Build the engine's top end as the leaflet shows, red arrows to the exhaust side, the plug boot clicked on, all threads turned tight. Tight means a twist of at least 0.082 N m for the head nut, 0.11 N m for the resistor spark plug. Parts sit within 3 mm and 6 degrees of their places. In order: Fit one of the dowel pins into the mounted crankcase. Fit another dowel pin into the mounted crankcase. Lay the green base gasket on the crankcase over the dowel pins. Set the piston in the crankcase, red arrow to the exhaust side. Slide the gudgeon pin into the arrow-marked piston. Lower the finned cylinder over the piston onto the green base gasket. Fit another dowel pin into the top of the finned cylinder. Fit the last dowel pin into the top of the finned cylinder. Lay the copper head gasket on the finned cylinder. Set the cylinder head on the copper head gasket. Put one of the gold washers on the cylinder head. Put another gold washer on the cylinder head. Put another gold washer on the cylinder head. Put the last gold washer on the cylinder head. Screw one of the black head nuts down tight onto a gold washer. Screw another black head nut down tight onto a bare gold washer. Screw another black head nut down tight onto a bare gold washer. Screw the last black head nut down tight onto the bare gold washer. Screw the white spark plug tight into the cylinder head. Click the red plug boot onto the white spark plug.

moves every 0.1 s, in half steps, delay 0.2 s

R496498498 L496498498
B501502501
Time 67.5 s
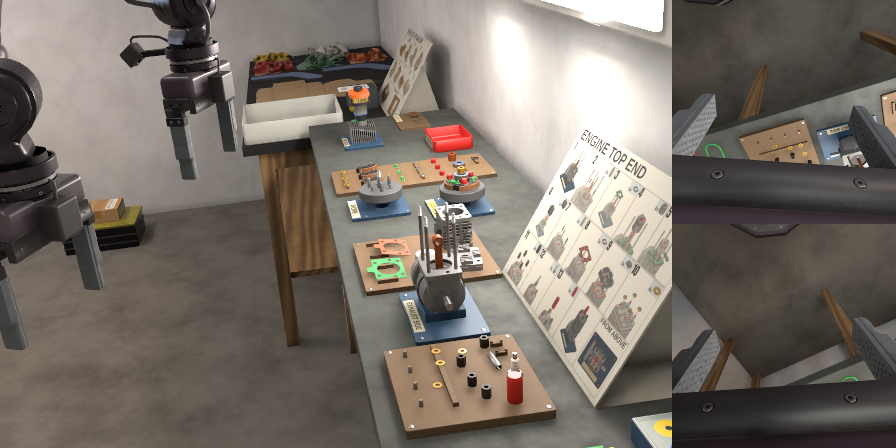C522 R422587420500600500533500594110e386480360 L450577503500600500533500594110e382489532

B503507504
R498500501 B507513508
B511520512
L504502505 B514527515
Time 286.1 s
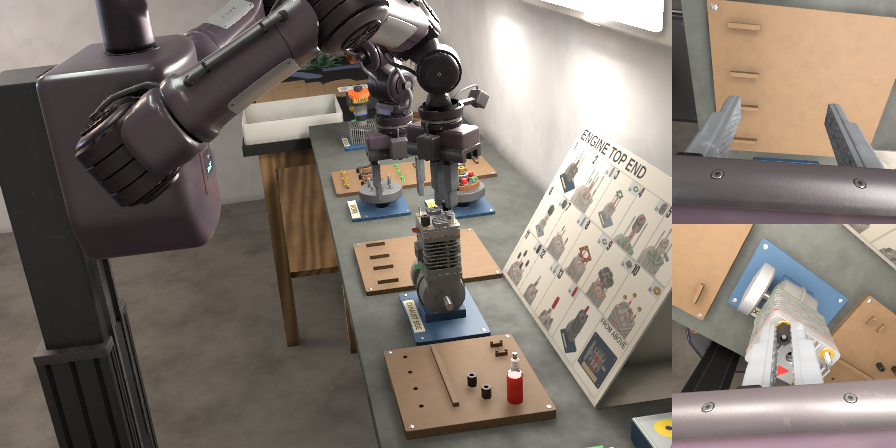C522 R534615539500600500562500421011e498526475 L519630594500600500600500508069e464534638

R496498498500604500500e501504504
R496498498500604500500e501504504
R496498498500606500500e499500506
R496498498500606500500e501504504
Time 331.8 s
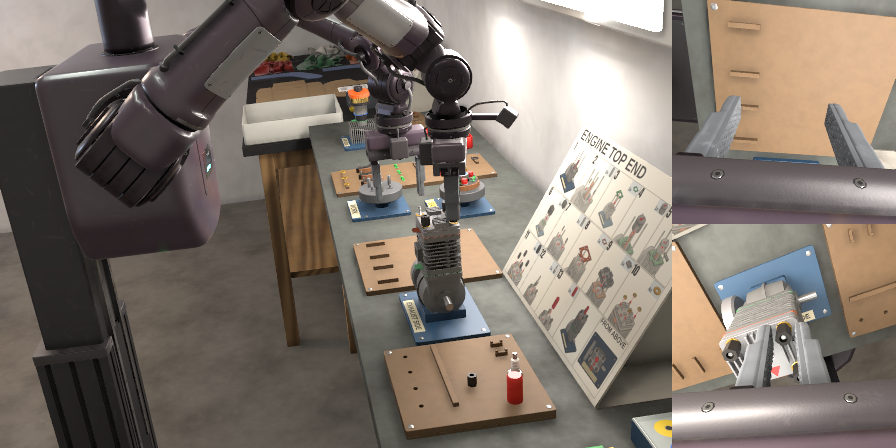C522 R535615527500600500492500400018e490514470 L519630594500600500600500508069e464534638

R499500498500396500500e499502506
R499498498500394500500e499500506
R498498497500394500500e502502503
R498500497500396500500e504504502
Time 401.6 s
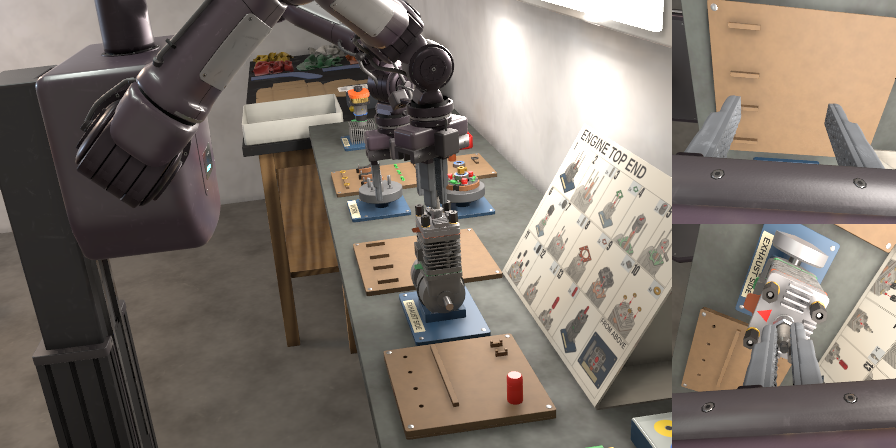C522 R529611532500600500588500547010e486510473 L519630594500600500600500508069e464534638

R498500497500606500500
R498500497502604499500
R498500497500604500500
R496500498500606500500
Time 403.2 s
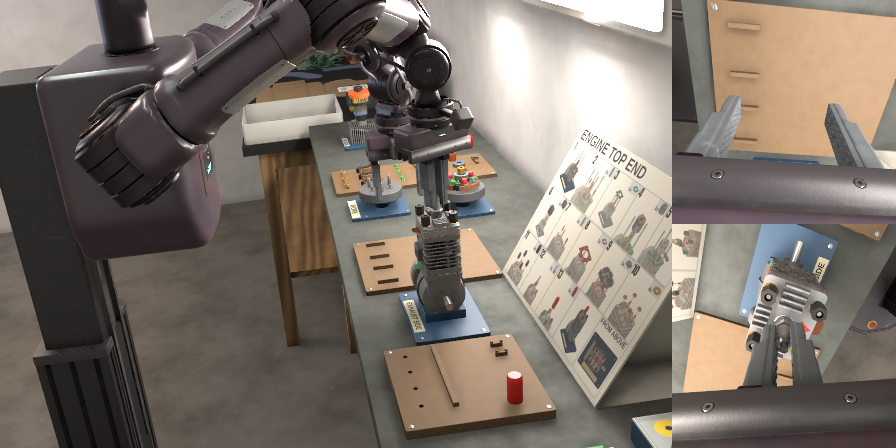C522 R529612532500600500408500460010e496523467 L519630594500600500600500508069e464534638

R496500498502604499500e502506503
R496500498502604499500e500500503
R496500498500606500500e502504503
R496500498500598500510e502502506
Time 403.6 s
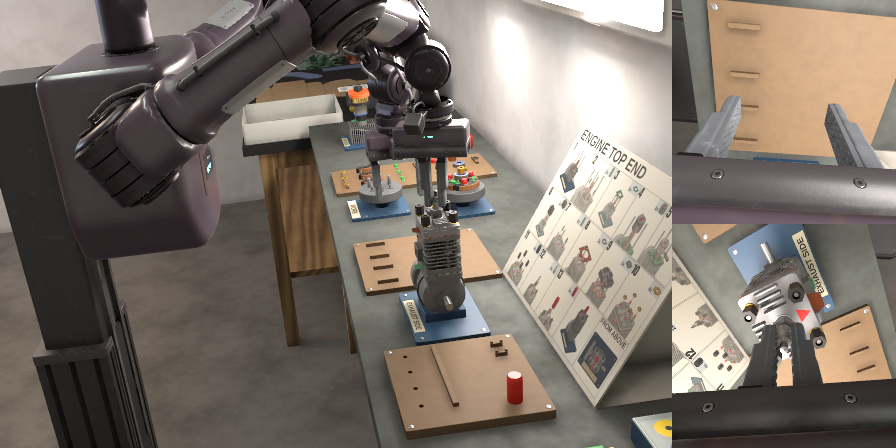C522 R529612532500600500408500538010e496523466 L519630594500600500600500508069e464534638

R496500498500560500507
R498500497500522500500e499498506
hold
hold
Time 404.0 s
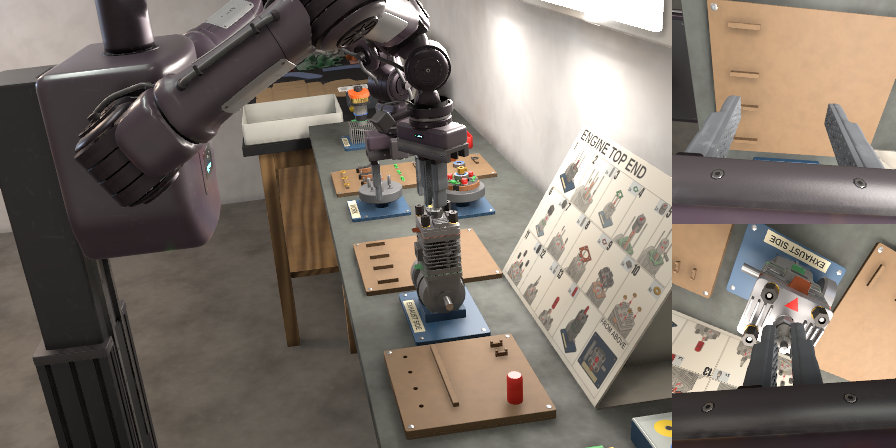C522 R529612532500600500443500582010e496523467 L519630594500600500600500508069e464534638

hold
R499498498
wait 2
R496498498500454500500
R496498498500410500500
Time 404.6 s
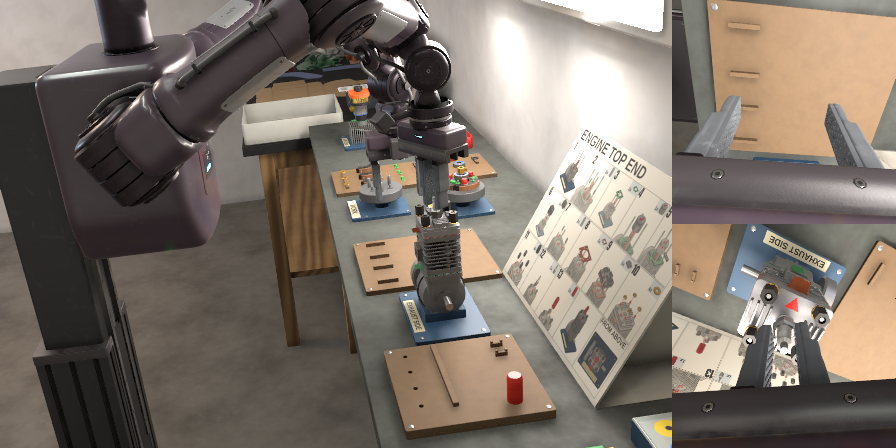C522 R529612532500600500444500583017e496522467 L519630594500600500600500508069e464534638

R498498497500396500500e484476512
R499500498500394500500
R499498498500396500500
R498498497500396500500e481476515
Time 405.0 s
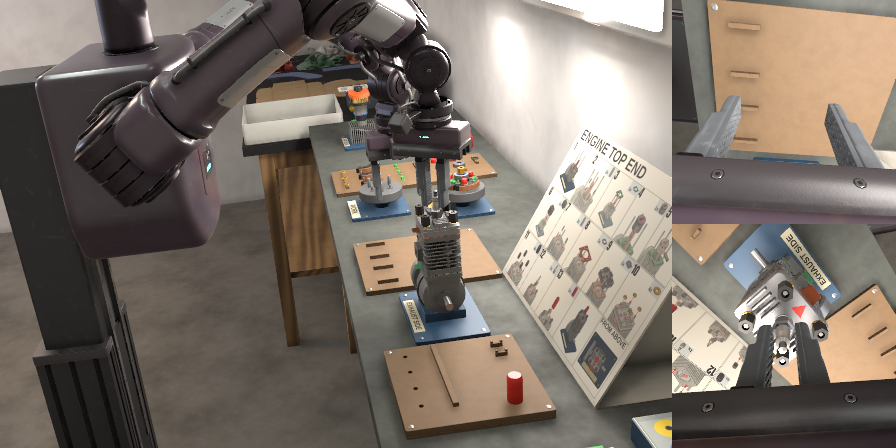C522 R529612532500600500409500542017e494519468 L519630594500600500600500508069e464534638

R498500497500394500500
R498498497500394500500
R498498497500396500500e479478519
R498498497500396500500
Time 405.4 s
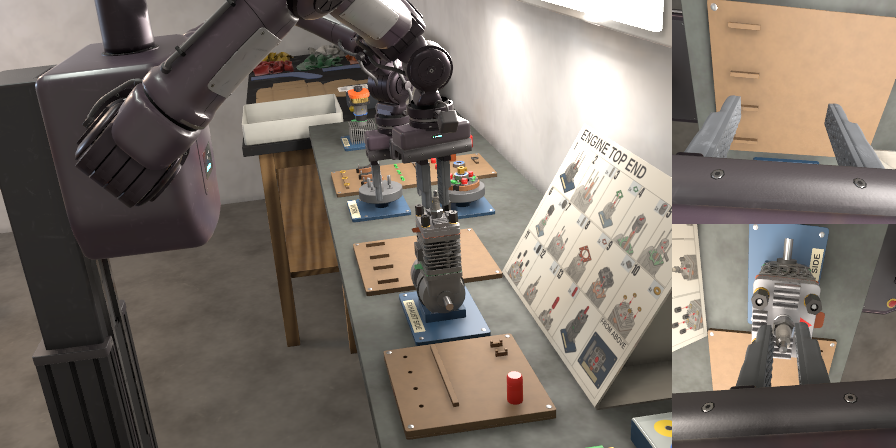C522 R529612532500600500407500464017e490513471 L519630594500600500600500508069e464534638

R499498498500396500500e488490514
R499500498502396499500e499500506
R498500497500394500500e501502502
R498498497500394500500e501502504
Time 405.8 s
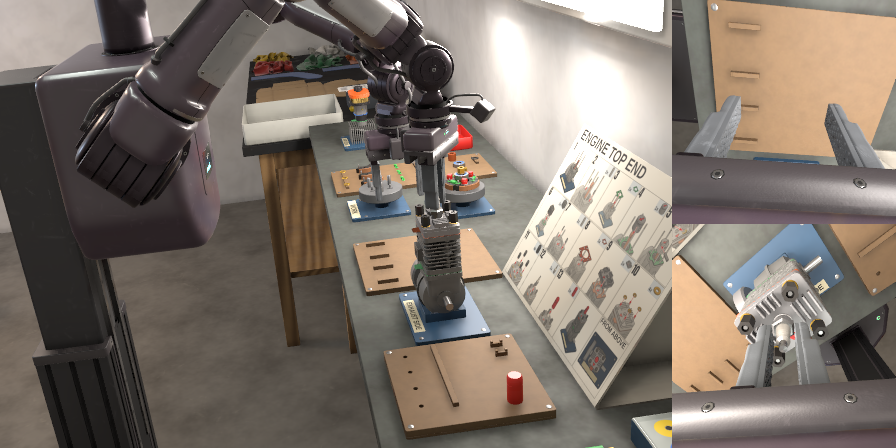C522 R529612532500600499461500408017e486509474 L519630594500600500600500508069e464534638

R499498498500396500500e502504503
R498498497500396500500e504504502
R496500498500394500500e502502503
R496500498500394500500e501502504
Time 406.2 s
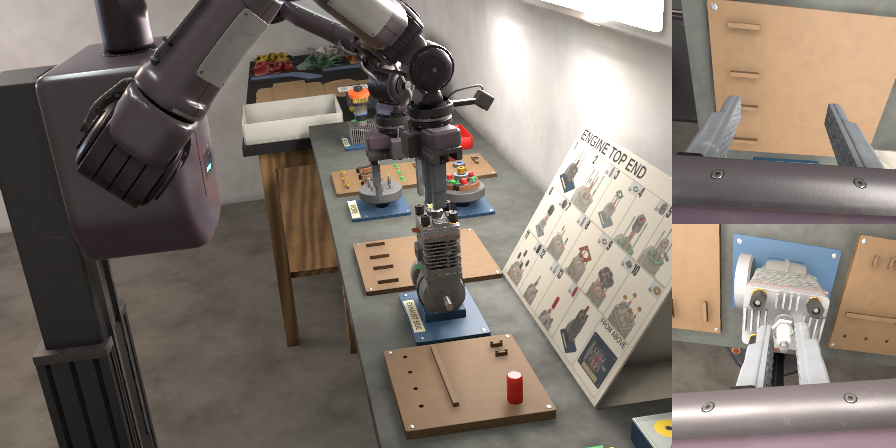C522 R529612532500600500540500408017e485509474 L519630594500600500600500508069e464534637

R498498497500396500500e501502504
R499498498500396500500e499500506
R499498498500394500500e500500507
R498498497500394500500e504504505
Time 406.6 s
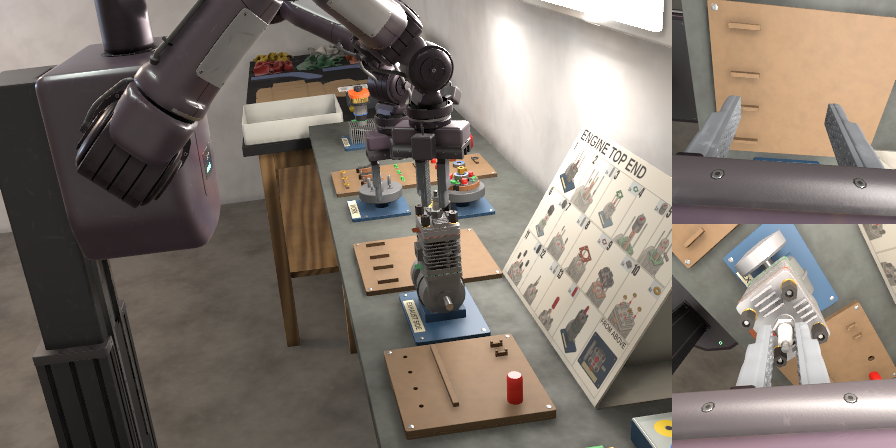C522 R529612532500600500594500465017e485509474 L519630594500600500600500508069e464534638

R498498497500396500500e504504502
R498500497500394500500e504504505
R499500498500394500500e502502506
R497498500500402500500
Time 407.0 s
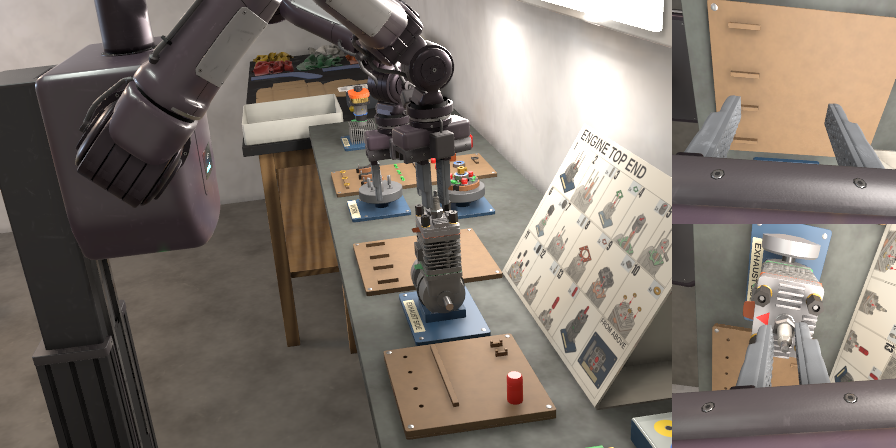C522 R529612532500600500590500543017e485508475 L519630594500600500600500508069e464534638

R496498498500440500500
R498498497500480500500
hold
R499500498500500500483
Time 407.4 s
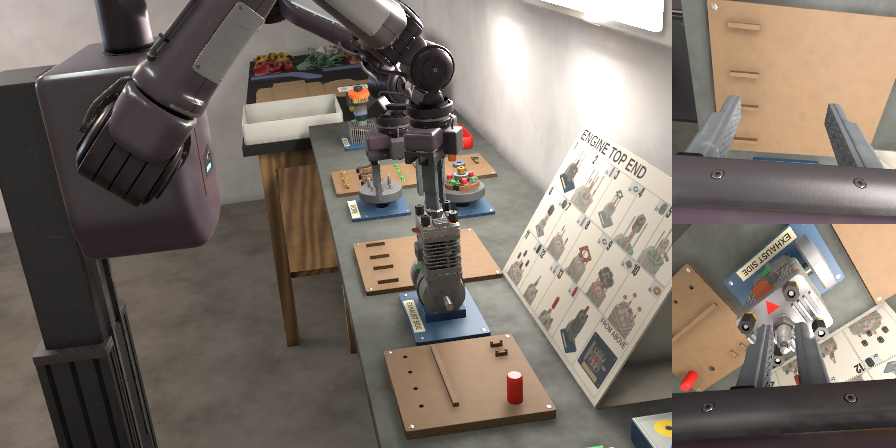C522 R529612532500600500544500590017e483507476 L519630594500600500600500508069e464534638

R498500497
hold
hold
R498498497500508500500
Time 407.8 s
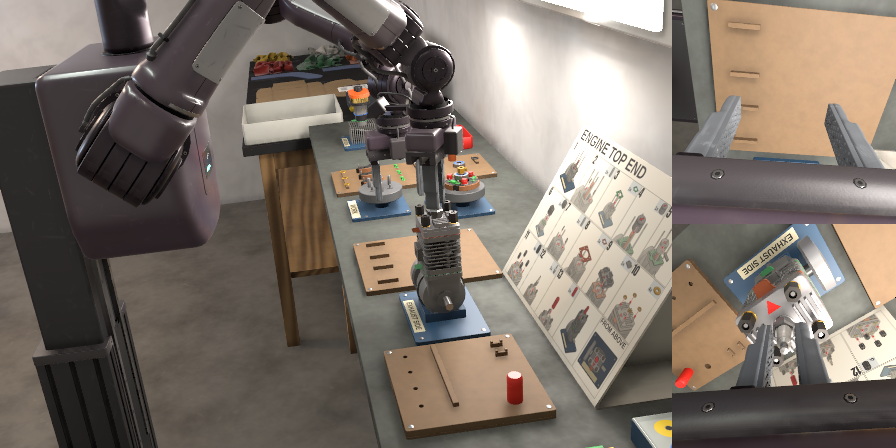C522 R529612532500600500543500590013e483507476 L519630594500600500600500508069e464534638

R498498497500546500500
R498498497502586499500
R498498497502602499500
R498498497500604500500
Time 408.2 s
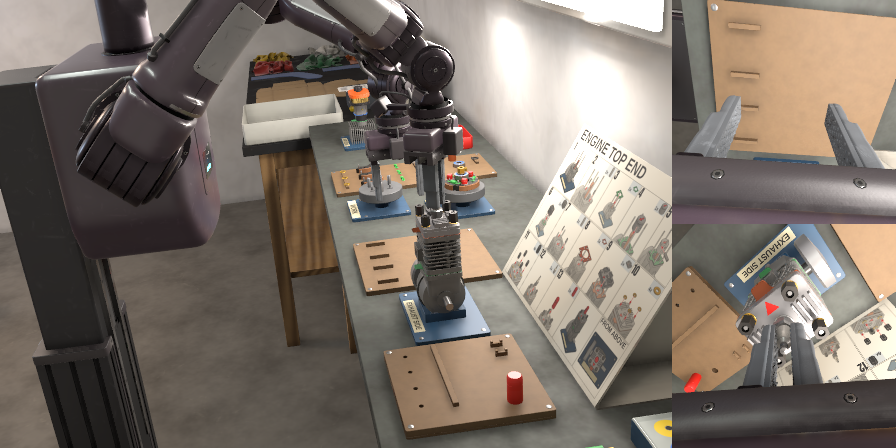C522 R529612532500600500556500583011e484508475 L519630594500600500600500508069e464534638

R498498497500606500500
R498498497502606499500
R498498497500604500500
R498498497500604500500
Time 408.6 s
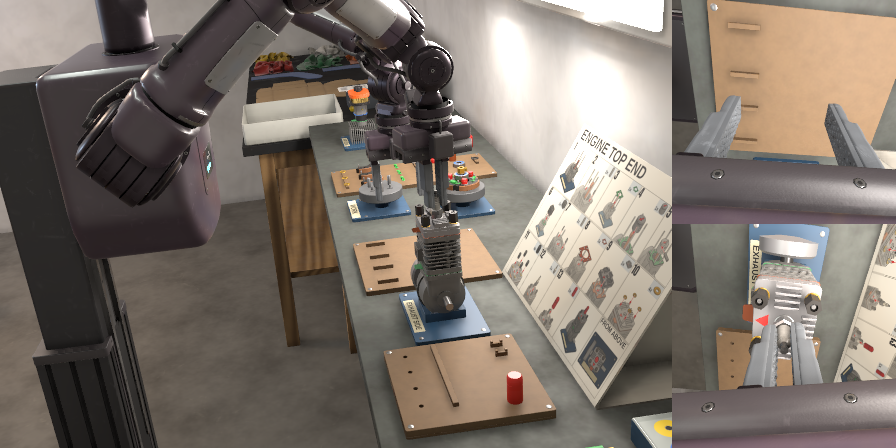C522 R529612532500600500598500518011e489513471 L519630594500600500600500508069e464534638

R496498495502606499500
R495498496500606500500
R495498496500604500500e514524499
R495498496500604500500
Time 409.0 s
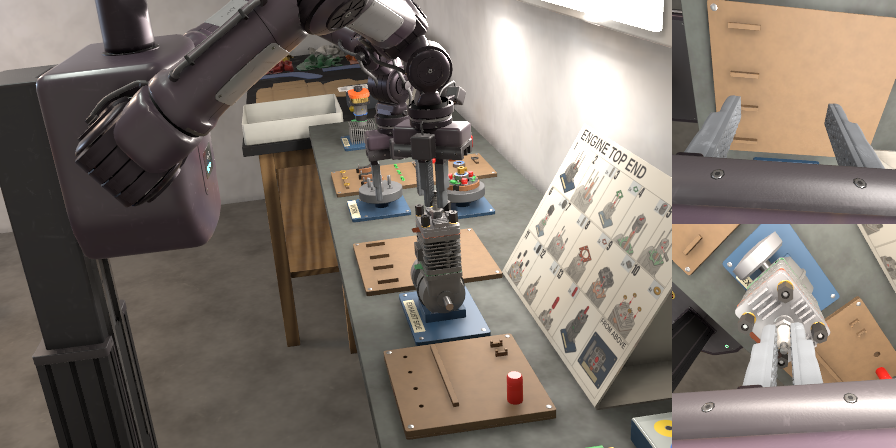C522 R529612532500600500581500442011e494519468 L519630594500600500600500508069e464534638

R495498496500604500500e505510504
R495498496501606502500e504506505
R496498498500606500500e502502506
R496498498500606500500e502502506
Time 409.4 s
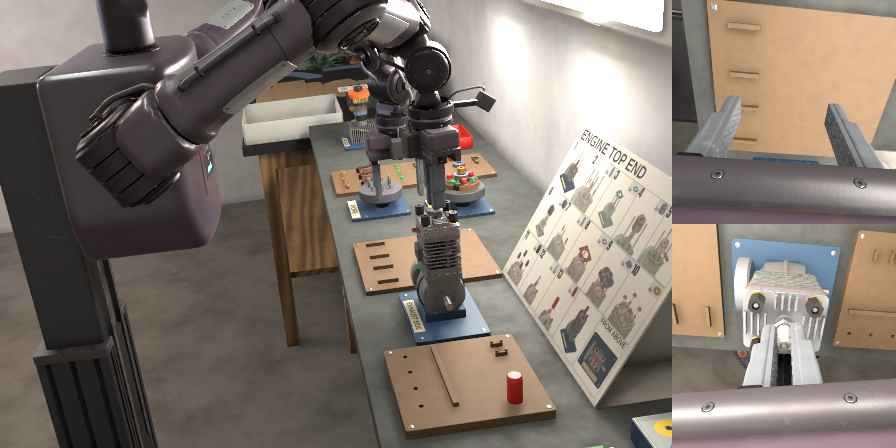C522 R529612532500600500515500401011e496523466 L519630594500600500600500508069e464534638

R496498498500604500500e501500504
R496498498500604500500e502504503
R496498498500606500500e501502504
R496498498502606499500e498498504
